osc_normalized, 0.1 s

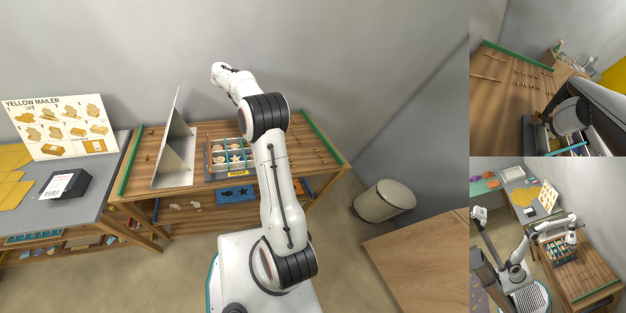R 642 -60 125, -6 -9 -99, -51 -85 10, 0, tips 22 58 175, 24 77 179, 9 64 89, -14 61 79, -31 59 72. Base. Camera 18 144 652, 64 -11 -77, -16 -99 0

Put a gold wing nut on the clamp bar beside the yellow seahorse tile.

[-0.003, 0.004, -0.004, 0.000, 0.000, 0.000, 1.00, 0.000, 0.000, 0.000, 0.000, 0.000, 0.000, 0.000, 0.000, 0.000, 0.000, 0.000, 0.000, 0.000, 0.000, 0.000, 0.000, 0.000, 0.000]
